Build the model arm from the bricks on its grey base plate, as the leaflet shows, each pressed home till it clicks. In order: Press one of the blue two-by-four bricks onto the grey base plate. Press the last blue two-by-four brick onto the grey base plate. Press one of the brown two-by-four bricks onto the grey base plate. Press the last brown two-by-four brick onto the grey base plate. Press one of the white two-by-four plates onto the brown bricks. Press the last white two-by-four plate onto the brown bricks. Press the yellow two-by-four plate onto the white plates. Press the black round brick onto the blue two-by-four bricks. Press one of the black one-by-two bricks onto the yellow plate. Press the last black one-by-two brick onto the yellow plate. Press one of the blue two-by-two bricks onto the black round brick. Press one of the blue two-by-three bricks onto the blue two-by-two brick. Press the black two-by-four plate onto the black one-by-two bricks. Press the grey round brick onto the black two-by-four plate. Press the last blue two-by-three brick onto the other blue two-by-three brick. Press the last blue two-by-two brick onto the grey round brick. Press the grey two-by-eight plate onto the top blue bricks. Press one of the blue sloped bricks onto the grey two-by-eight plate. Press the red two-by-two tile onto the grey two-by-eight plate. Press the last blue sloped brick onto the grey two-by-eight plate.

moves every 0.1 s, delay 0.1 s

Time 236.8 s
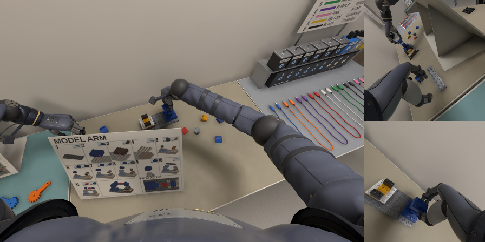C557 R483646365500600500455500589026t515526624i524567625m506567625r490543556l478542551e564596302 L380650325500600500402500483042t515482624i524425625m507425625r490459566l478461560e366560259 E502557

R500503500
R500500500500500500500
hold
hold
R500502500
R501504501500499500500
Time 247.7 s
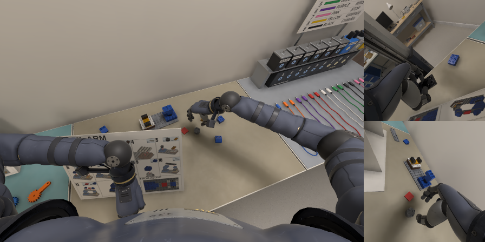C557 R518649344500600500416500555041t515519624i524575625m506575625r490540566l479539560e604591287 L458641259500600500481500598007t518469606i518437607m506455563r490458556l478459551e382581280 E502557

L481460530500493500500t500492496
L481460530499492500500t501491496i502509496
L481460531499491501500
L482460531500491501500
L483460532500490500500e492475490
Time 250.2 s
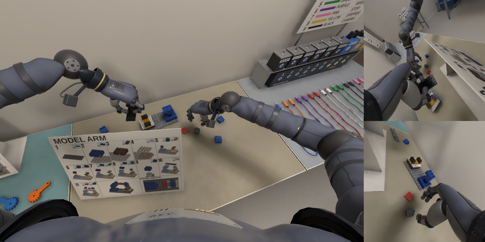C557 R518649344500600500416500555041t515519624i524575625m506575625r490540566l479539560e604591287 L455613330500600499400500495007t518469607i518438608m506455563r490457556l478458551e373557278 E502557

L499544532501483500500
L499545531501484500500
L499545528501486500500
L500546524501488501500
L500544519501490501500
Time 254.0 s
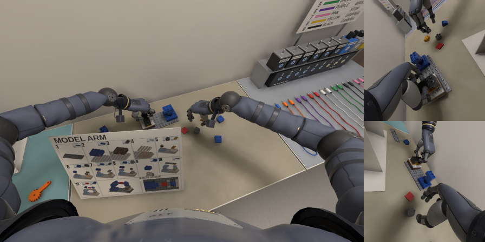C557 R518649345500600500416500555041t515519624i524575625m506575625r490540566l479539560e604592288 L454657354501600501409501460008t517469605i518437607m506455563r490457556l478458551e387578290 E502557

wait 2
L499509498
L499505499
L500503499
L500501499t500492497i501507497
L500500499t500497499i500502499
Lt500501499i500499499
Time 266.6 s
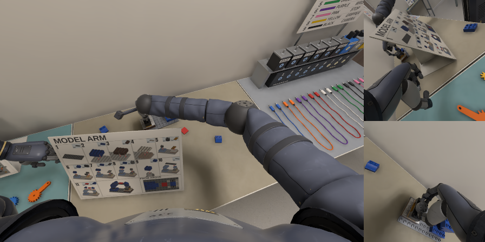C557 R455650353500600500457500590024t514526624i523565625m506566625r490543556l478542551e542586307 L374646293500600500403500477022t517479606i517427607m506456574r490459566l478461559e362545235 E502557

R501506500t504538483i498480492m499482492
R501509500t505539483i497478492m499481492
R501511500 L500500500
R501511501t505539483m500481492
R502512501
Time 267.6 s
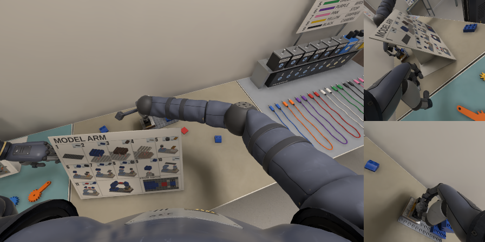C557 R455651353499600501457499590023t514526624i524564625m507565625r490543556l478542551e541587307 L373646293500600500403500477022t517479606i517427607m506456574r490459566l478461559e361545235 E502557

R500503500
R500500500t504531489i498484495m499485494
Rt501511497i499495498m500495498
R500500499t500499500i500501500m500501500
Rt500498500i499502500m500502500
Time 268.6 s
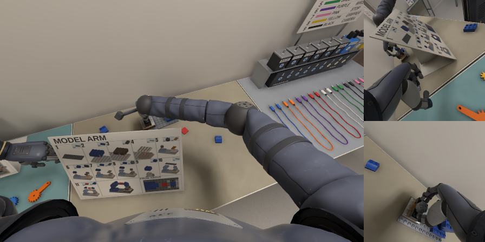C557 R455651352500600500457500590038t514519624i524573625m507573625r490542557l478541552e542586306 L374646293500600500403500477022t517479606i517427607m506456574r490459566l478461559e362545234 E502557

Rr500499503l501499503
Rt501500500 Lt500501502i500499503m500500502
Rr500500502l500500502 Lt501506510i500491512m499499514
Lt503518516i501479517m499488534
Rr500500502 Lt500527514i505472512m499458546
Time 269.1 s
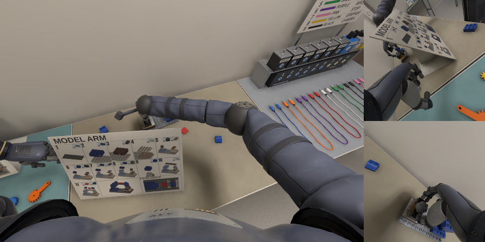C557 R455651352500600500457500590042t515518624i524576625m507575625r490541562l478540557e542586306 L374646293500600500403500477028t517482613i516421616m506457583r490459566l478461559e362545234 E502557

Rr500500502l500500502 Lt498525507i506481505m501445535
Rr500500502 Lt497516501i503490500m501452516
Li503496499m501473502
Rr500499501l501499501
Rr500499501 Lt499498501i502501501m500500499
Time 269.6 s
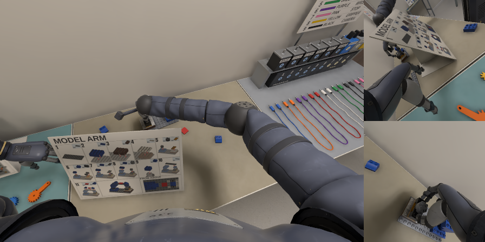C557 R455651352500600500457500590042t515518624i524576625m507575625r490541565l478540559e542586306 L374646293500600500403500477096t516512623i522396625m506396626r490459566l478461559e362545234 E502557

R500492500 L498499494500503500500t500489501i501508500m500511500
R501481500 L495497483500506500500t500488501i500511500m500512500
R510476501500499500500 L493499471500510501500t500488501i500512500m500512500
R524478502e528488509 L492502461500514500500i500511500m500512500
R538485505500498500500e540490508 L498505458500516500500i500512500m500512500
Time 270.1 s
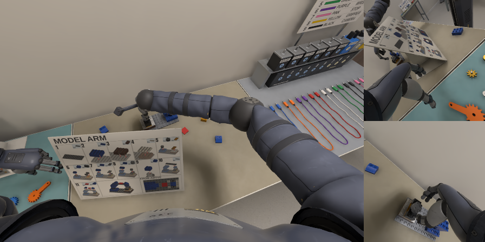C557 R458643353500600500456500590042t515518624i524576625m507575625r490540566l479539560e545584308 L371646283500600500401500489073t515498627i523409625m506409625r490459566l478461559e362543232 E502557

R548495507500497500500e548495503 L508508460500518500500t500498498i500511500m500512500
R554502507499497500500e551498499 L518509463500519500500t500493499i500505500m500505500
R555504506499498500500e549497496 L525509466500519500500t500491499i500504500m500504500
R554504505500498500500 L530509468499518500500t500490500
R553503504500498500500 L535510471499518500500t500497500i500504500m500504500
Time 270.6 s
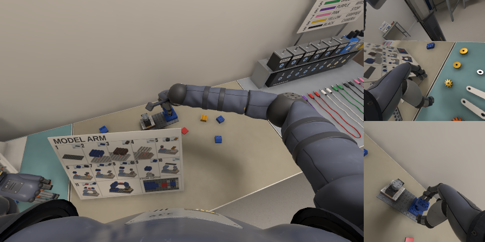C557 R485642356500600500452499588042t515518624i524576625m507575625r490540566l479539560e570581309 L379650263500600501403500523052t515489624i523422626m506421625r490459566l478461559e363539227 E502557

R553504503499498500500 L539510472500518500500t500497500i500501500m500501500
R554504502e544492485 L542508472500518500500t500496500i500502500m500502500
R554504502500499500500e541490484 L544507472500518500500t500489499i500504499m500504499r500500498l501499498
R554504502e539490482 L546506473500517500500t500499500i500499500m500499500r500501500l501500500
R554506502500499500500 L546504473499515500500r500500501l500500501
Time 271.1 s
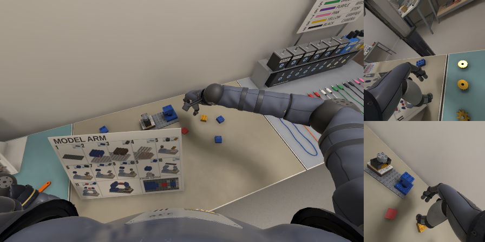C557 R514644358500600501450499586042t515518624i524576625m507575625r490540566l479539560e595578302 L401655247500600501416499555039t515480624i523426625m506426625r490459565l479461558e363539230 E502557

R553507502 L547503474499514500500
R550507503 L544503476500513499500
R545507503 L540503479500511499500
R537506503499499500500 L532504484500509500500
R529505502e512491491 L523507488500506500500
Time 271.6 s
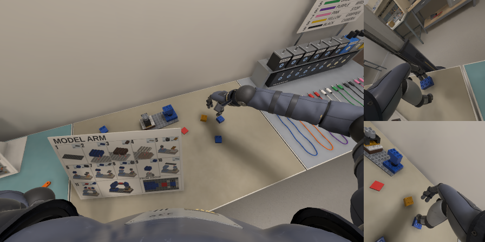C557 R541647359499600500449499586042t515518624i524576625m507575625r490540566l479539560e612574290 L425657234500600501432500573045t515484624i523423625m506423625r490459566l478461560e361548238 E502557

R518503502 L513507492500504500500
L505503497
R501500500
L500500500
hold
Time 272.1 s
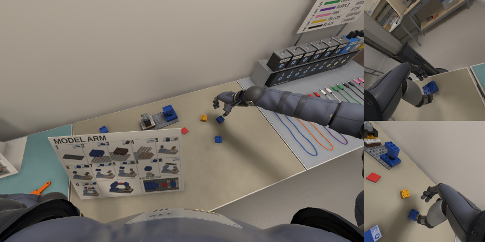C557 R548649360500600500448500586042t515518624i524576625m507575625r490540566l479539560e616571288 L430659232500600501436500577045t515484624i523423625m506423625r490459566l478461560e362556242 E502557

L500503500
L499508500
L499513500499500500500
L499515500
L500513500
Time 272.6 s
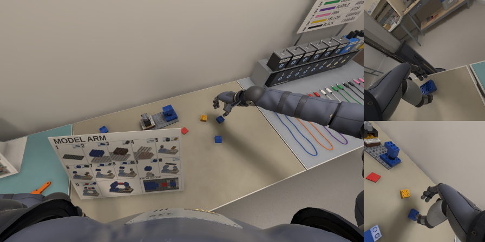C557 R548648360500600500448500586042t515518624i524576625m507575625r490540566l479539560e615571288 L430663232500600500436500577046t515484624i523423625m506423625r490459566l478461560e362559244 E502557

L500509500
L500505500
hold
hold
Lt500495500i500505500m500505500
hold
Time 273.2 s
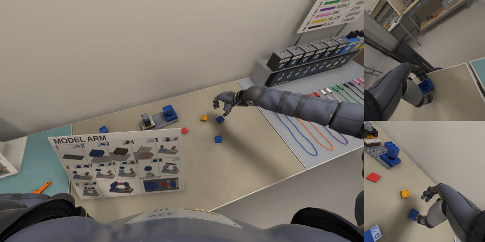C557 R548648360500600500448500586042t515518624i524576625m507575625r490540566l479539560e615571288 L430667232500600500436500577046t515484624i523423625m506423625r490459566l478461560e363562246 E502557

Lt500495500i500505500m500505500
Lt500496500i500505500m500505500
Lt500496500i500505500m500505500
Lt500496500i500505500m500505500
Lt500496500i500506500m500505500
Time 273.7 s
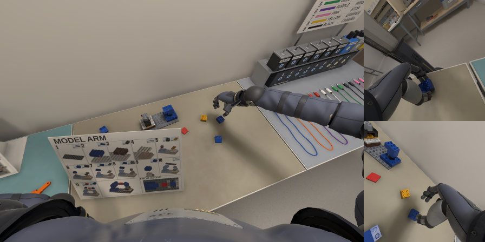C557 R548648360500600500448500586042t515518624i524576625m507575625r490540566l479539560e615571288 L430667232500600500436500577031t515477624i523431626m506431625r490459566l478461560e363562246 E502557

Lt500499500i500501500m500501500
Lt501489497i499505498m500504498r500500498l501500498
Lt501480494i499508497m500508496r500500497
Lt502475492i499512496m500511495l501500497
Lt502477493r500500497
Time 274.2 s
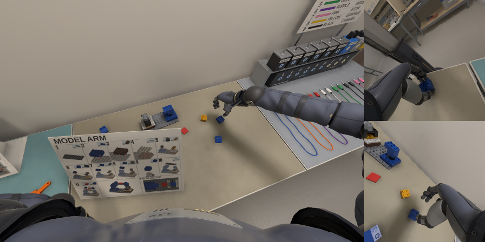C557 R548648360500600500448500586042t515518624i524576625m507575625r490540566l479539560e616571288 L430667232500600500436500577026t515475624i524433625m506433625r490459564l479461558e363562246 E502557

Lt502477493i498513497r500500497l501500497
Li498512497m499511496r500500497
Lr500500497l500500498
L500498500r500500497l500500498
L500487500
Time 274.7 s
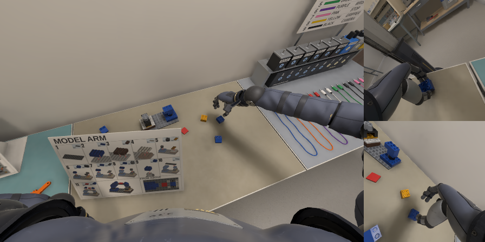C557 R548648360500600500448500586042t515518624i524576625m507575625r490540566l479539560e615571288 L430667232500600500436500577026t515475624i524434625m506433625r491460560l479461554e363562246 E502557

L498476501500501500500r500499497l500499498
L490470507500503500500
L481469515500505500500
L472472523500507500500r499499499l500499499
L466476529500509500500
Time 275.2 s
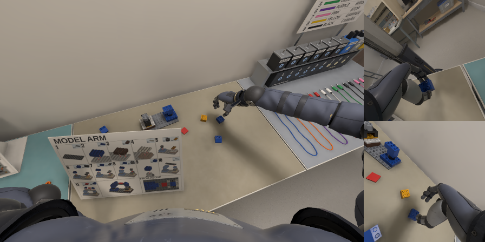C557 R548648360500600500448500586042t515518624i524576625m507575625r490540566l479539560e615571288 L424653236500600500440500580026t515475624i523434625m506433625r491459557l479460552e362550239 E502557

L469475534500507500500
L477472537r500498499l500499499e501489485
L490469539500497500500
L502466539500492501500
L513465537500489501500
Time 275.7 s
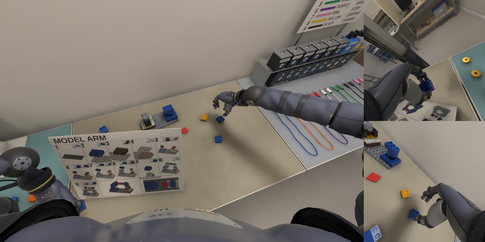C557 R548648360500600500448500586042t515518624i524576625m507575625r490540566l479539560e616571288 L413637255501600500444500583026t515475624i523434625m506433625r490457556l478458551e362541231 E502557

L520465535500486500500
L525466533500484500500
L528466532500483500500
L530467531500482500500
L532468529500482500500
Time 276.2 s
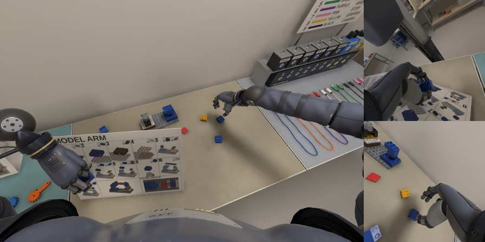C557 R548648360500600500448500586042t515518624i524576625m507575625r490540566l479539560e616571288 L425618274500600500423500564026t515475624i523434625m506433625r490457556l478458551e362544234 E502557

L533468528500482499500
L534468528500482499500
L535469526500481500500
L535470525500481500500
L535471525501481499500
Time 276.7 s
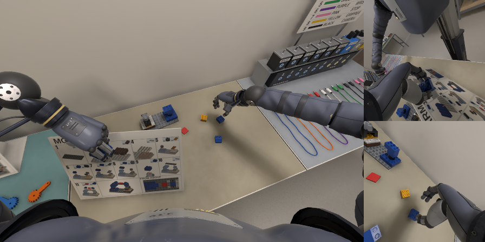C557 R548648360500600500448500586042t515518624i524576625m507575625r490540566l479539560e616571288 L443600289499600500406500533026t515475624i523434625m506433625r490457556l478458551e362550247 E502557

L534472524501481499500e509505535
L533473523500482500500e510502538
L532475523500482500500
L531478523500481499500
L530479523500481499500
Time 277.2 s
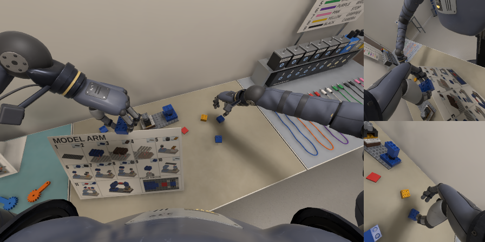C557 R548648360500600500448500586042t515518624i524576625m507575625r490540566l479539560e616571288 L462585302500600500400500499026t515475624i523434625m506433625r490457556l478458551e368553268 E502557

L528482523500481500500
L526484522500481500500
L524486522501481500500
L523489522501481500500
L521492521500482500500
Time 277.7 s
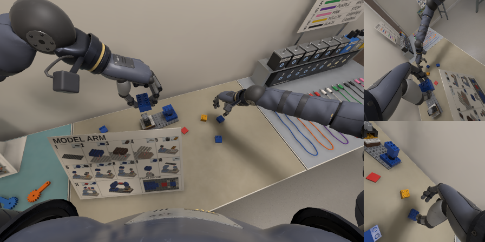C557 R548648360500600500448500586042t515518624i524576625m507575625r490540566l479539560e616571288 L476576315500600500407500464026t515475624i523434625m506433625r490457556l478458551e378550287 E502557

L520494521500482499500
L518496521501481499500
L516499521501481500500
L514501521500482500500
L512504520500482500500
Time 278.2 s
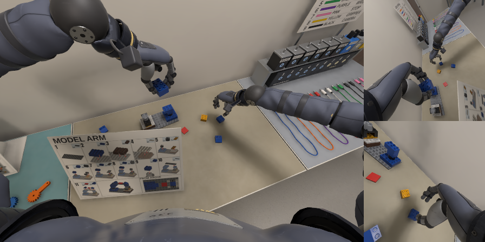C557 R548648360500600500448500586042t515518624i524576625m507575625r490540566l479539560e616571288 L486574326500600500425500434026t515475624i523434625m506433625r490457556l478458551e389546299 E502557

L510507520501481500500
L509510520501481500500
L507513519500482500500
L504516519500482500500
L502519519500482500500
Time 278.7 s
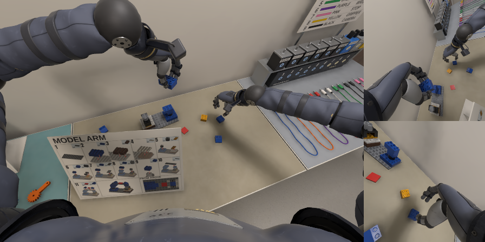C557 R548648360500600500448500586042t515518624i524576625m507575625r490540566l479539560e616571288 L491579338500600500452500412026t515475624i523434625m506433625r490457556l478458551e399546307 E502557

L500521519501482500500
L498525518501481501500
L496529517500481501500
L494532517500482500500e510513504
L492534518501482500500e509513503
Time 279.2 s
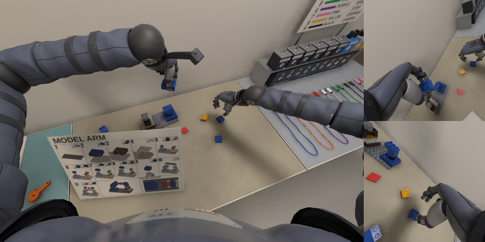C557 R548648360500600500448500586042t515518624i524576625m507575625r490540566l479539560e616571288 L490593348500600500486500401026t515475624i523434625m506433625r490457556l478458551e406552311 E502557

L490536518501482500500
L490539517500482500500
L491541517500481500500
L491543517500481500500
L491545516501482500500e513520501
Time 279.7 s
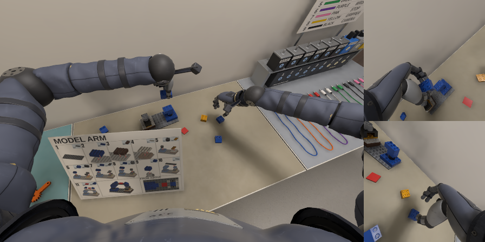C557 R548649360500600500448500586042t515518624i524576625m507575625r490540566l479539560e616571288 L485615358500600500521500402026t515475624i523434625m506433625r490457556l478458551e411563312 E502557

L491547515501484501500
L493544512500487500500t501477493i499513496m500510497
L495540508500491500500
L497532504501495500500
L499523501
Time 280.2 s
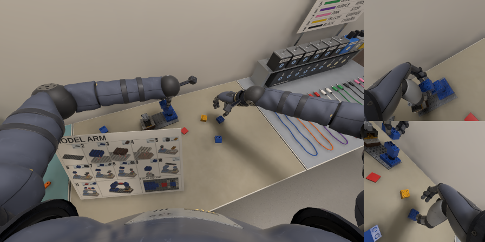C557 R548648360500600500448500586042t515518624i524576625m507575625r490540566l479539560e615571288 L481639364500600500544500410026t514475624i524434625m506433625r490457556l478458551e418575311 E502557

L499512500
L500503500500500500500
hold
L500499500t503477493
L500500500
L499502500500498500500
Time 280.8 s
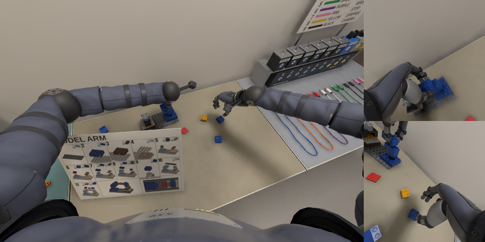C557 R548648360500600500448500586042t515518624i524576625m507575625r490540566l479539560e615571288 L481643365500600500545500411026t514475624i524434625m506433625r490457556l478458551e420578310 E502557

L498503500500496500500e503499501
L498503500
L499502501
L498502500t504477493
L499502500
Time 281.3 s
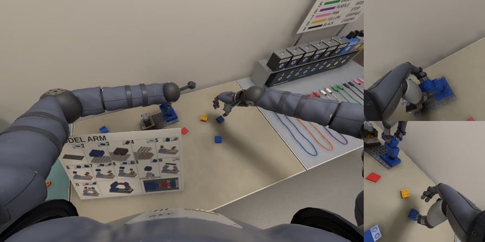C557 R548649360500600500448500586042t515518624i524576625m507575625r490540566l479539560e615571288 L480645365500600500548500412026t515475624i524434625m506433625r490457556l478458551e420579311 E502557

L499502500
L500502500
hold
hold
L500504499t504472491i497515495m499513495
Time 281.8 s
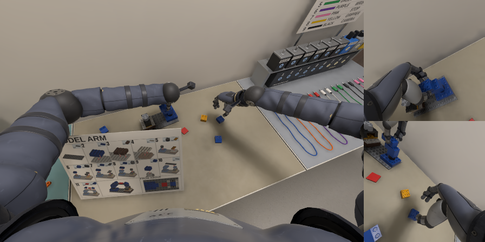C557 R548649360500600500448500586042t515518624i524576625m507575625r490540566l479539560e615571288 L480645365500600500548500412026t515475624i524434625m506433625r490457556l478458551e420579311 E502557

L499506499t506462484i496520492m499518492
L499509499t506461483i497521492m499519492
L499512499t507459482i497522492m499520492
L499512499
L498512499
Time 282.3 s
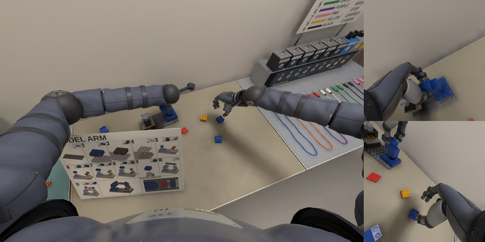C557 R548649360500600500448500586042t515518624i524576625m507575625r490540566l479539560e615572289 L480647366500600501548501412025t514474624i523435625m505434625r490457556l478458551e420580311 E502557

L498512499
Lt506460482i499521492m500520491
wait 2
L499508499
L499504499
L499502500
L500500500t504468488i498516495m500515494
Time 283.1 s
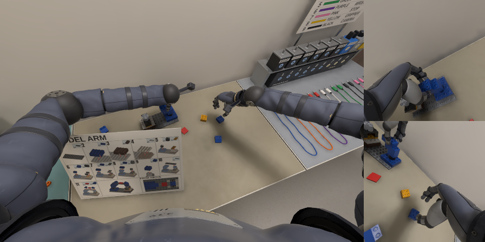C557 R548649360500600500448500586042t515518624i524576625m507575625r490540566l479539560e615571288 L480647365500600501548501412025t514474624i524435625m505434625r490457556l478458551e420580310 E502557

L500499499t501489498i499505499m500505499
Lt500501500i500499500m500499500
Lt500502500i500498500m500498500
Lt500502500i500497500m500497500
Lt500503500i500496500m500496500
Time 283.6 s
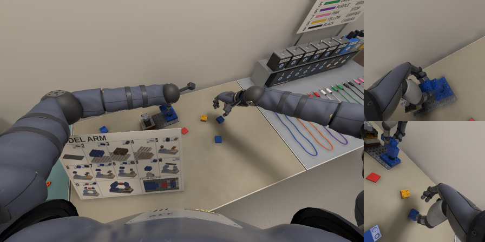C557 R548649360500600500448500586042t515518624i524576625m507575625r490540566l479539560e615571288 L480646365500600500548500412029t514477624i524433625m505432625r490457556l478458551e420580310 E502557

Lt501507500i500492500m500492500r500502504l500502504
Lt501505500i500494500m501495500r500501503l500501503
Lt501502500r500502507l501502506
Rt500499500i500501500m500501500 Lr500501504l500501502
R501504500m500502500 L500492500r500500504l500500502
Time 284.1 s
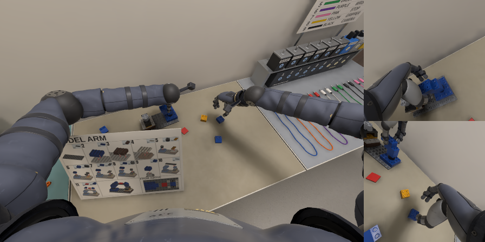C557 R548649360500600500448500586042t515518624i524576625m507575625r490540566l479539560e615571288 L480646365500600500548500412043t515483624i524425625m506425625r490458560l478460554e420580310 E502557

R504511500 L500481500r500500502l500500502
R507516500 L492474500500502500500r500500502e487484502
R509518500501499500500 L480472500500506500500r500500502e474480498
R507518500 L466479501500512500500r500500502l501500502e460482489
R503515500500499499500 L454491501500516500500r500501501e450485479
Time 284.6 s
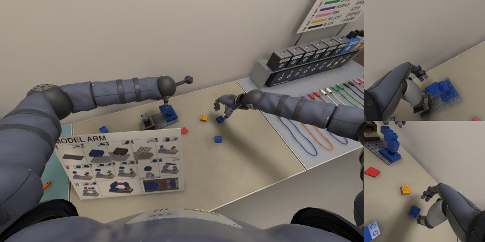C557 R551655360500600500448500585044t515517624i524577625m507577625r490540566l479539560e615574287 L476636365500600501544501410042t515482624i524425625m506425625r490459565l478461558e414574310 E502557

R501510500 L451499501500518500500r500501501
R500504499 L455502501499518500500
L462502500499518500500
R501500500 L469502499500518499500
L474502499500518499500
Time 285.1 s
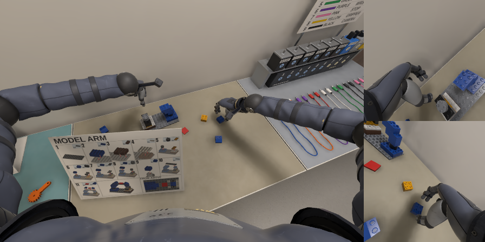C557 R552659360500600500447500585044t515517624i524577625m507577625r490540566l479539560e615575287 L453634365499600500513500401042t515482624i524425625m506425625r490460566l479460559e391567297 E502557

L477502498500518500500e480488482
L480502498500518500500
L483501498500518500500
L486501498500518500500
L488501498500519500500
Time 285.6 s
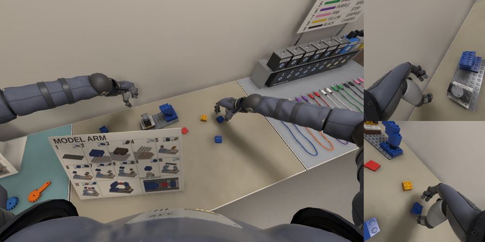C557 R552659360500600500447500585044t515517624i524577625m507577625r490540566l479539560e614575287 L441635364500600500478500402042t515482624i524425625m506425625r490460566l479460559e380562287 E502557

L490501497500519500500
L491502497500518500500
L491501497500518499500
L492502496500519500500
L491502494500519500500
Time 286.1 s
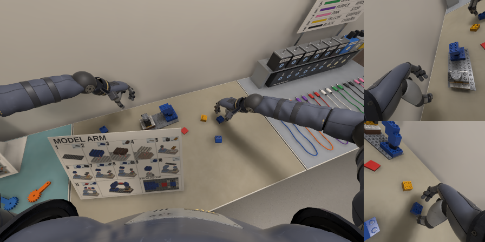C557 R552659360500600500447500585044t515517624i524577625m507577625r490540566l479539560e614575287 L435636363500600500446500416042t515482624i524425625m506425625r490460566l479460559e377559284 E502557

L489502493500518500500
L486503491500518500500
L484504489500519500500
L481505487500519500500
L477505485500519500500
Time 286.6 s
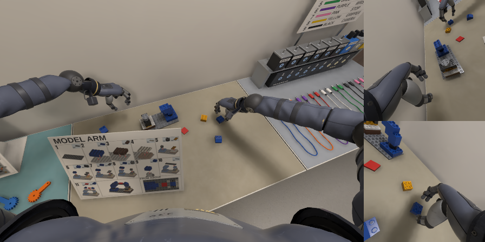C557 R552659360500600500447500585044t515517624i524577625m507577625r490540566l479539560e614575287 L428637359500600500421500439042t515482624i524425625m506425625r490460566l479460559e375561280 E502557

L473507482500519500500
L468509478500519500500e494501488
L463510474500517500500e493500487
L460510472500516500500e492500483
L461511472500515500500e493499485
